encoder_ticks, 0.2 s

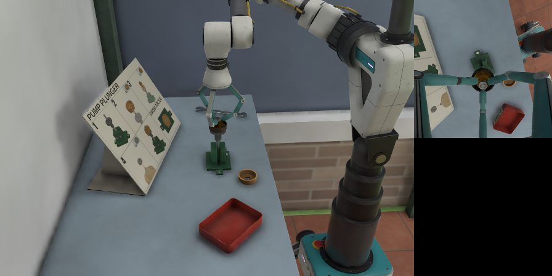R joints 122 39 -110 127 106 -76 -41, 476 -92 960, 0 0 -100, -56 83 0, 24, tips 0 -19 167, 15 9 167, -16 9 167. Torso joints 301. Camera 613 975 1625, -8 -83 -55, -99 11 -3
3434,2490,794,3494,3251,1183,1577,24,0,-19,167,15,9,167,-16,9,167,301

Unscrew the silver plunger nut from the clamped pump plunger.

3465,2478,759,3493,3265,1212,2002,24,0,-19,167,15,9,167,-16,9,167,302
